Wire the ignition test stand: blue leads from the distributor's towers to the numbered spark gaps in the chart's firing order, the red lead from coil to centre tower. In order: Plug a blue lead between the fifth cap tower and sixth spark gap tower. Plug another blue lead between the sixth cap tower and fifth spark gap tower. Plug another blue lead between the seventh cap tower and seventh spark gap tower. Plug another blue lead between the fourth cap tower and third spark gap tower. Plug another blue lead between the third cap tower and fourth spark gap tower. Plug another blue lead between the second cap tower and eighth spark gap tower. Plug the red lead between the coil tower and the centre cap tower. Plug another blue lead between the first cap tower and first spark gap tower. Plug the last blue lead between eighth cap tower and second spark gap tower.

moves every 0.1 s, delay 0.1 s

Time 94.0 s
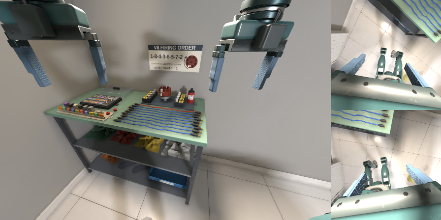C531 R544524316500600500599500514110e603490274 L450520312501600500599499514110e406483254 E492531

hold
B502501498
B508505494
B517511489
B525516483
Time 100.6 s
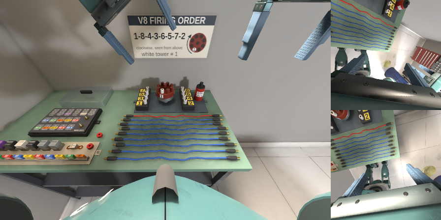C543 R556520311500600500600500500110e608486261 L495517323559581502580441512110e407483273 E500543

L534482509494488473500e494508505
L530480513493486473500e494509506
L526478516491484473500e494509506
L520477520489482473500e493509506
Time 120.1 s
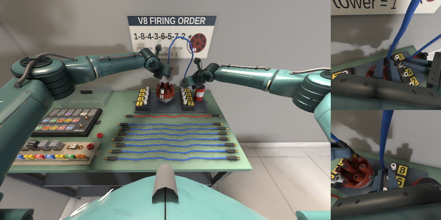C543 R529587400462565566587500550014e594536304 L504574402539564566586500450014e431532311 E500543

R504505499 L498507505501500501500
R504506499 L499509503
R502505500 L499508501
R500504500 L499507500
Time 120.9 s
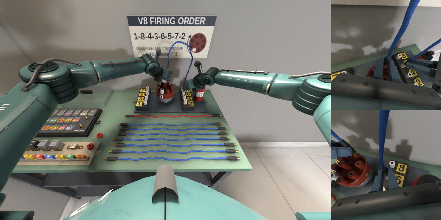C543 R530591400462564567587500550014e594538304 L503579403538564567586501450014e432535311 E500543

R500514500498500499500e497503502 L499514500
R500520499497500498500e494504504 L499519499497500502500
R501522498495500497500e495504502 L499522498495500503500
R502526497493500496500e493505504 L498526498493500504500
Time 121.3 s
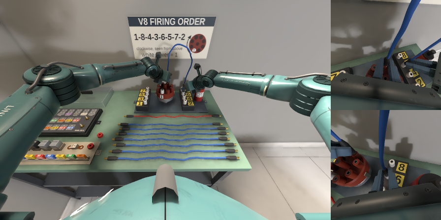C543 R530593401462564567587499550014e594539305 L503581404538563567586501450014e432536312 E500543

R502528496491500495500 L497527496491500505500
R503524495491500495500 L496524496491500505500
R503525495492500496500 L496524495492500505500
R503524495495500498500 L496524496495500503500e501501500
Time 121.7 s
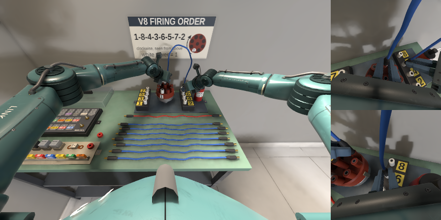C543 R530594401463566565587499550014e592539306 L503582404538566565586501449014e434537313 E500543

R503523495498500499500 L497523496498500502500e498500500
R502516497499500499500 L498516497499500501500e496503500
R501509498498500500500 L498508499498500501500e498500500
R500504500498500500500 L499503500498500501500e500498500
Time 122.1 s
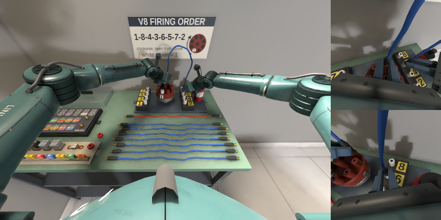C543 R530594400462564567587499550014e593539305 L503582403539563567586501449014e432536312 E500543

R499500500499500500500 L500500501499500501500e500498499
R499499500 L500499501
R499500500
hold
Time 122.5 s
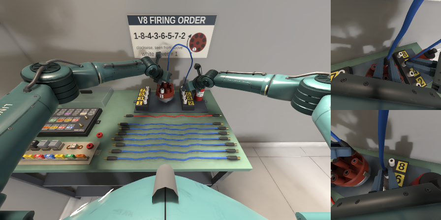C543 R530593400462564567587500550014e594538304 L503582403538564566586501449014e432535311 E500543

hold
R499500500500500500510 L500499500501499499510
R499500500500500500505 L500499500501499499505
R500500500
hold
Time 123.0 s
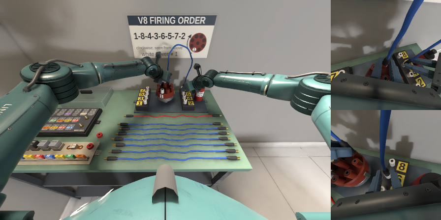C543 R529594400462564566587500550024e594538304 L503581403538564567586501450021e432535311 E500543

hold
hold
L499501500
hold
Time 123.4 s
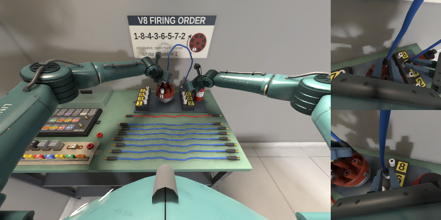C543 R530594400462564566587500550019e594538304 L503582403538564567586501450019e432535311 E500543

R502498496 L498498497
R506492490 L495493490
R509488485500499498500 L490489484499502502500
R510488482498497495500 L487488480497503505500
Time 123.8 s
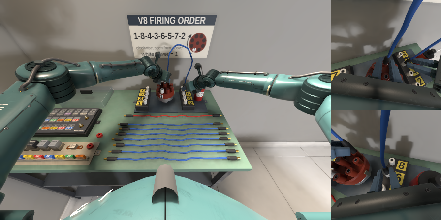C543 R531592397462564566587500550019e596537303 L502580401538564567587501450019e430534311 E500543

R511491480495494491500 L485489478495505509500
R512492480493492487500 L484491476493507513500
R512494480491491485508 L483494475492508515508
R512496480491491485500 L481497475491509515500
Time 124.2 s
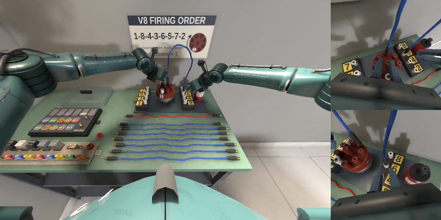C543 R535588389466573560582492556019e601532300 L496576392534573560582508443019e422527308 E500543

R512498480491491485500 L481499476491509515500
R513500480492491485500e498486499 L480501476491508515500e495486495
R513501480492491485500 L480503476491508516500
R513501480491491485500 L479504477491508516500
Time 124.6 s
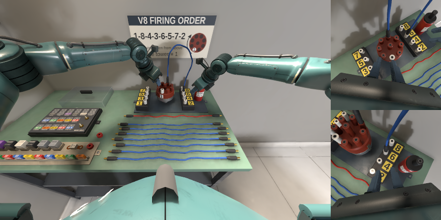C543 R540586382475585547573484567027e601526299 L489575382525584547573516433027e419522306 E500543

R513502480491491484500 L479507477491509515500
R513503481492491484500 L478508478491508515500
R513504481492491485500 L478508479491508515500
R513505481491491485500 L479509479492508515500
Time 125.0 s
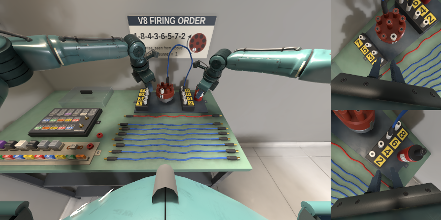C543 R547587372493594532556477580027e600522299 L478577371507595531557522421027e418519305 E500543

R514505481491491485500 L478511480492508515500
R514506481492492485500e492491502 L478512480491509516500e503495499
R513506481492492485500 L479513480491509516500e504496500
R513506481492491484500 L479513481491508515500e504498501
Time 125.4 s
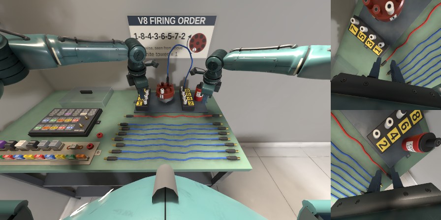C543 R552590364511597520540477589027e597519299 L469582362489597519541522412027e418517304 E500543

R514508482491491484500 L478514482491508515500
R514509483491491485500 L478515483492508515500
R514509483492491485500 L479517484492508515500
R514510483492491485500 L479517484491508515500
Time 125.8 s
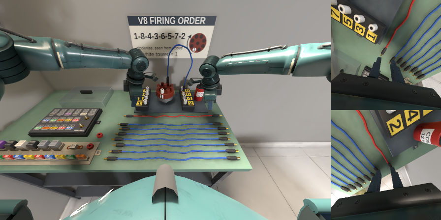C543 R558593356531594510522482596027e593518301 L459588354469594509525518405027e419517305 E500543

R514511484492491485500 L480518485491509515500
R513512486491491485500 L480519486492509515500
R513512488492492486500 L481519488492508514500
R511512490493493488500e493512506 L484517491493506513500e510506505
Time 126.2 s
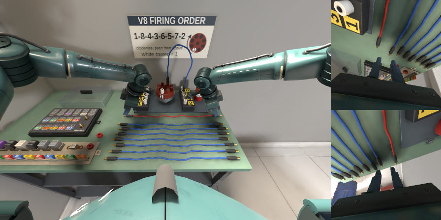C543 R564597350549587506507489599027e589518303 L452594348451587503511510401027e421520306 E500543

R509511493495494490500e497514505 L488514494495505510500e510505504
R507509496496496493500 L491512496496504507500
R505507498498498496500 L493510497498502504500
R503506499 L495507499
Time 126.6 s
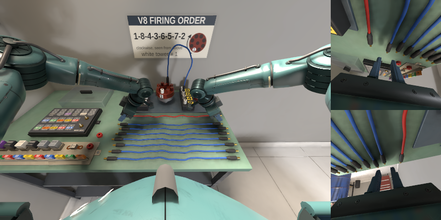C543 R568602345563578503496499600027e587523305 L445602344437577501500501400027e425522308 E500543

R502505499 L498504500500500500500
R502502500500500500500 L499502500
hold
R500500500
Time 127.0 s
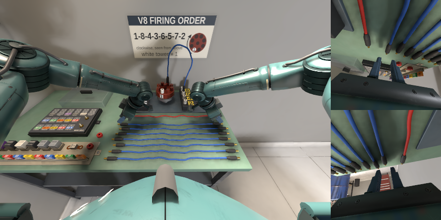C543 R570604345564577503495500600027e587524305 L443604344435576501499500400027e425524308 E500543

hold
R500504501500501500500 L501503501
R500510503500503500500 L503510502499499499500
R500515504500504500500 L503515502
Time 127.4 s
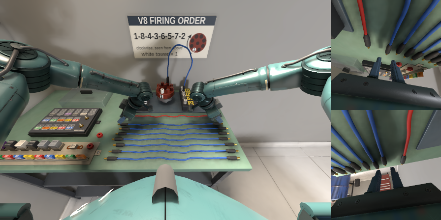C543 R570605346564577502496500600027e587524306 L444605344436577500500500400027e425524308 E500543

R501516502 L502516502
R501514500 L501515501
R500512500 L500512500
R499509500e501510501 L500509500
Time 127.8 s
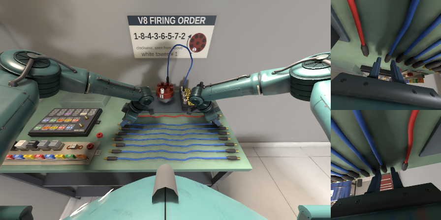C543 R570611346564577500499500600027e585529307 L444612344436577499500499400027e426529310 E500543

R499505500e503509500 L500505500
R500502501e502506500 L500502500
Re501503500 L500501500
hold
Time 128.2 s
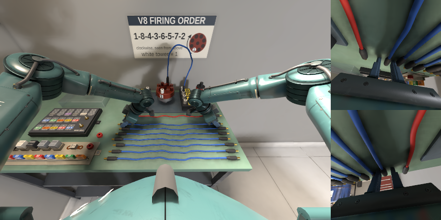C543 R570614346564577500499500600027e586532307 L444614344436577499500500400027e427530310 E500543

hold
R501500500500500500473 L500500500500500500473
hold
R500500500
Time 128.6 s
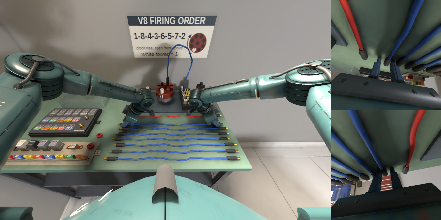C543 R570614346564577500499500600019e586533307 L444614344436577499500500400021e427530310 E500543

hold
hold
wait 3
R499494501501501501500 L499494501501499499500
R499488502501502503500 L499487502502498497500
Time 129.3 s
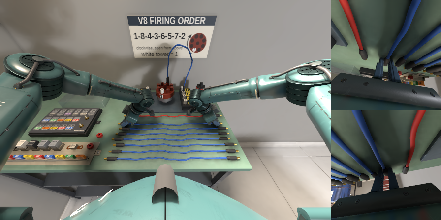C543 R570614346564577500499500600014e586533307 L444614344436577499500500400014e427530310 E500543

R498485503503505506500 L499485503503495494500
R498486504504508509500 L499485504504492491500e485488494
R497485505505510512500 L499485505505490488500e481488492
R496483506506511514500 L500483507506489486500
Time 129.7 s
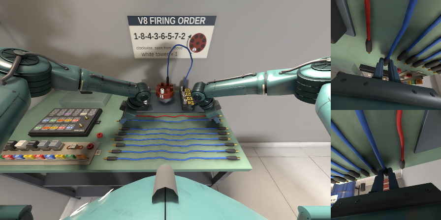C543 R569609347559581500505497600014e590530305 L444609345441581499506503400014e422526308 E500543

R494483507507511514500 L500483507506489486500
R494483508507511514500 L499483508506489486500
R493484508506512514500 L499484508506489486500
R492485509506512514500 L500484509507489486500
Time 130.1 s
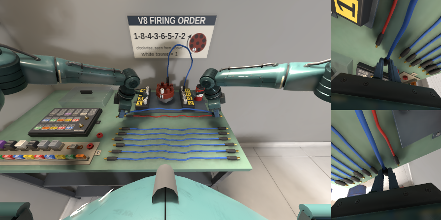C543 R567601351539592500524490596014e597527301 L444601349461592499525509404014e412523304 E500543

R492486510506511514500 L501485510507489486500
R492486510507511514500 L501486510506489486500
R491486510507512514500 L501486510506489486500
R490486510506511514500 L501486510506489486500e484498489
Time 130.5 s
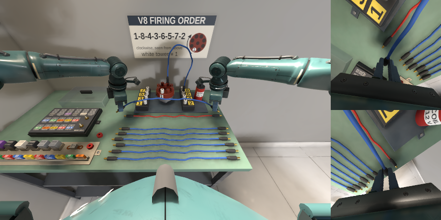C543 R563594355519598504543488589014e602526298 L444594353481598503543511411014e404522299 E500543

R490487509506511514500 L501487510506488486500e484498488
R489488508507512514500 L502487509507488486500
R488488505507512514500 L502488505507489486500
R488488503507511514500e512498489 L502488503507489486500
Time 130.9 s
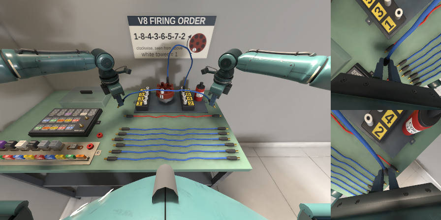C543 R560589358502599510558490581014e607527294 L444589357499599510558509419014e397522294 E500543

R487489501506511515500e513500488 L502489501506489485500
R487489500506511515500 L503489501506489485500
R486490500506511514500 L503490501506489486500
R485490501507512514500 L504491501506489486500
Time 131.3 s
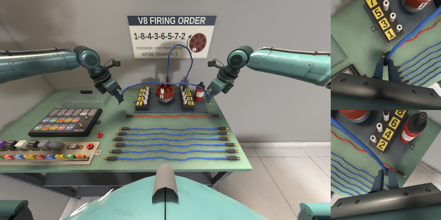C543 R554584360483596521573497569014e612527290 L445584358517596521572503431014e389524287 E500543

R482489503507512514500 L507493503506489486500
R479487505506511514500 L510495506506489486500
R474485509505510513500 L514497511506490487500
R469483514505509511500 L518499516505492489500e504501505
